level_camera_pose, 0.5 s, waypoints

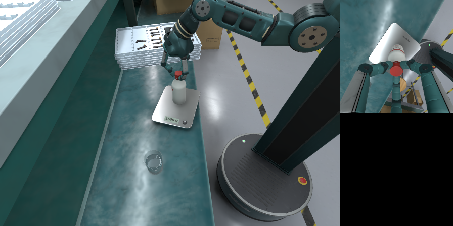R 15 417 531, -1 100 0, 99 1 -13, 23, tips 0 -18 151, 16 9 151, -19 11 152. Camera 584, -3 77 63, 100 4 0
R504604383499600500599501487023t500500500i500500500m500500500

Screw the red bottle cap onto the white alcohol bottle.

R504603382500600500599500490030t500496500i504502500m497501501
